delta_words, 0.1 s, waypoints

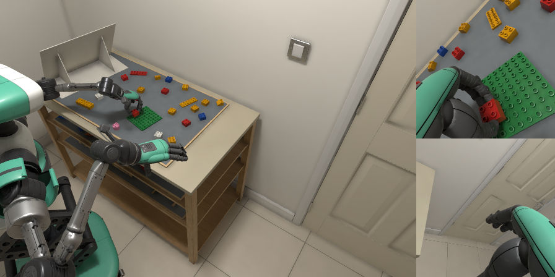R -118 741 594, 23 96 14, 82 -27 50, 96, tips 15 -12 123, 21 106 124, 4 106 125, -13 107 122, -28 104 102. L -340 1017 1138, -1 100 0, -70 -1 -72, 26, tips 15 -26 124, 24 -67 125, 6 -67 125, -10 -43 56, -22 -41 51. Base. Camera 1071, 1 73 69, 100 -2 0

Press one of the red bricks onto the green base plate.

R away 1 L down 6 near 5 close 15t502475491i498512497m499512496r500500500l501501501
